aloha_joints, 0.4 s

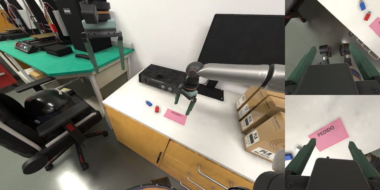R joints 116 60 -122 103 100 -80 118, 429 -325 90, -1 -2 -100, -98 -18 1, 80. L joints 137 -6 -128 46 -29 99 -139, 474 10 350, 0 0 -100, 0 -100 0, 80. Torso joints 133. Camera 122 -21 511, 73 -18 -66, -25 -97 0
[2.398, -0.109, -2.231, 0.810, -0.514, 1.730, -2.432, 1.00, 2.032, 1.049, -2.135, 1.803, 1.745, -1.388, 2.058, 1.00, 0.133]

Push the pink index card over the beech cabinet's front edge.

[2.397, -0.121, -2.227, 0.765, -0.514, 1.763, -2.442, 1.00, 2.049, 1.050, -2.125, 1.803, 1.756, -1.409, 2.056, 1.00, 0.090]
